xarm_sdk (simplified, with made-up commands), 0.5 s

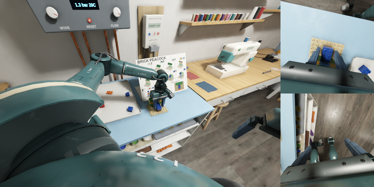R 394 -135 1008, 0 0 -100, 0 -100 0, 110. L 468 243 829, -7 -13 -99, -87 49 0, 46. Base. Head 43 42. Camera 91 57 1301, 54 51 -67, 68 -73 0
right.set_servo_cartesian([394.2, -135.1, 1008.3, 180.0, 0.0, 0.0])
right.set_gripper_position(850)
left.set_servo_cartesian([467.9, 242.5, 828.8, -179.8, -8.2, -119.3])
left.set_gripper_position(352)
base.move(0.0, 0.0, 0.0)
head.move(43.0, 42.0)

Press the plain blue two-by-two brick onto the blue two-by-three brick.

right.set_servo_cartesian([394.0, -135.2, 1008.2, 180.0, 0.0, 0.0])
left.set_servo_cartesian([416.8, 276.0, 855.7, -179.7, -5.2, -126.7])
head.move(42.9, 42.0)
